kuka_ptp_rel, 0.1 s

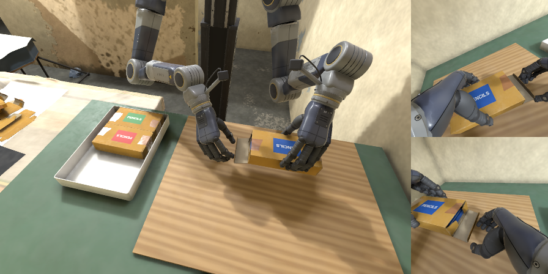R joints 11 29 -61 93 16 -56 72, 476 134 87, -4 68 -74, 100 0 -5, 42, tips 15 18 124, 21 75 126, 4 75 125, -12 76 121, -28 78 109. L joints 36 30 -16 103 33 -100 0, 495 273 143, -5 -29 -95, -100 1 5, 86, tips 15 5 125, 21 -96 126, 4 -97 126, -13 -96 121, -28 -101 104. Torso joints 578. Base. Camera 868 125 547, -67 -12 -74, -20 98 3

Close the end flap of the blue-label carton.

R: PTP_REL {A1 0.52, A2 -0.79, A3 0.23, A4 0.15, A5 0.58, A6 1.54, A7 -0.28}
R: GRIP(41.6)
L: GRIP(71.5)
